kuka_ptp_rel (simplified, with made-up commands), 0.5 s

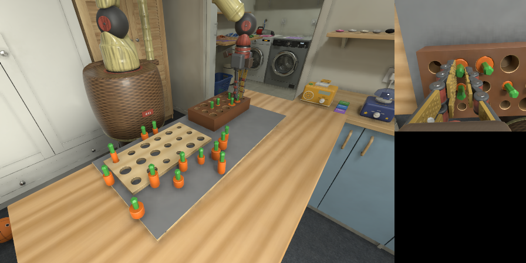R joints -36 2 71 61 0 46 33, 487 331 105, 0 0 -100, 5 -100 0, 13. Torso joints 265. Camera 933 -354 419, -61 57 -55, 69 72 -2

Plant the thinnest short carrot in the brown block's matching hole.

PTP_REL {A1 0.01, A2 0.30, A3 0.15, A4 -0.06, A5 0.01, A6 -0.40, A7 -0.02}
GRIP(31.0)
